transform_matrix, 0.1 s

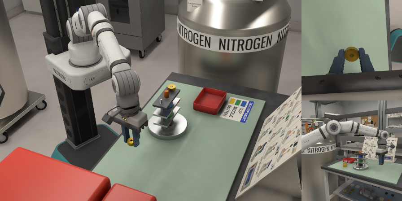R 743 -232 102, -1 0 -100, -97 -25 1, 29. Base. Camera 1519 -741 900, -65 50 -57, 64 77 -5
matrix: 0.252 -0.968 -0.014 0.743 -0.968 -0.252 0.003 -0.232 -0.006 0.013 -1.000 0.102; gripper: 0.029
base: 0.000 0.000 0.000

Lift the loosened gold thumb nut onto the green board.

matrix: 0.097 -0.995 -0.006 0.749 -0.995 -0.097 0.001 -0.256 -0.001 0.006 -1.000 0.069; gripper: 0.016
base: 0.000 0.000 -0.001
